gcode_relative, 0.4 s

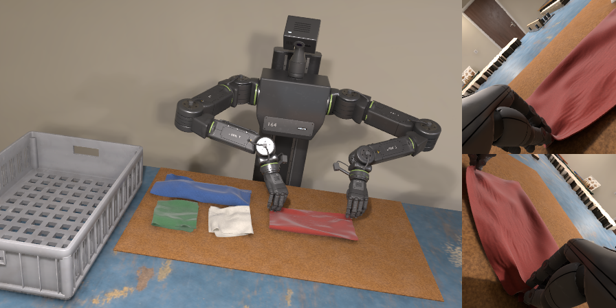R 502 -11 20, 4 2 -100, 84 55 5, 0, tips 13 30 105, 19 42 105, 3 42 107, -10 39 103, -23 40 91. L 488 225 25, 17 -2 -98, -98 9 -17, 0, tips 13 -37 105, 17 -43 106, 3 -39 106, -10 -38 102, -23 -40 92. Base. Camera 1856 -92 807, -91 -6 -41, -11 99 10

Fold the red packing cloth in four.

T1 G91 G1 X6.1 Y2.3 Z8.4 A0.3 B-0.3 C0.0 S0.2
T1 M100 (thumb) 1.3 10.7 -5.2
T1 M100 (index) -1.1 -6.0 -3.2
T1 M100 (middle) 0.1 -3.0 -1.9
T2 G91 G1 X6.5 Y0.0 Z8.5 A0.0 B0.1 C-0.5 S0.0
T2 M100 (thumb) 1.1 -10.2 -6.5
T2 M100 (index) -0.7 4.8 -3.0
T2 M100 (middle) 0.2 3.1 -1.6
